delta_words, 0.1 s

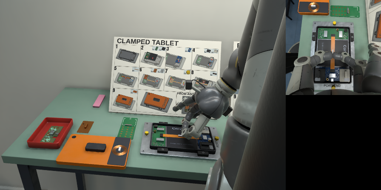R 141 434 602, -54 84 5, 12 1 99, 0, tips 0 -13 158, 30 110 168, 0 7 159, -30 110 168. Base. Camera 476, 1 46 89, 100 -2 0

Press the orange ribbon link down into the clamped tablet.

R left 2 open 1t500501499i500500500m500498499r500500500 B500500500
